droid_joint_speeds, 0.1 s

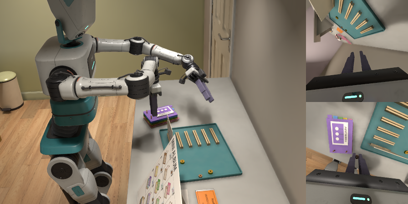R joints 94 17 -97 100 -87 84 -113, 409 -24 926, 0 -1 -100, 26 -97 1, 13. L joints 79 21 -92 51 -26 42 143, 674 -31 987, 27 -88 -38, 61 46 -64, 22. Torso joints 377. Base. Camera 387 -1418 1761, 1 87 -49, 100 -5 -6

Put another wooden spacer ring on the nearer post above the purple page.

[-0.03, -0.43, -0.08, -0.33, 0.03, -0.12, 0.05, 1.00, 0.01, 0.00, 0.00, 0.01, 0.00, 0.00, 0.01, 0.83, -0.007, 0.000, 0.000, 0.00]
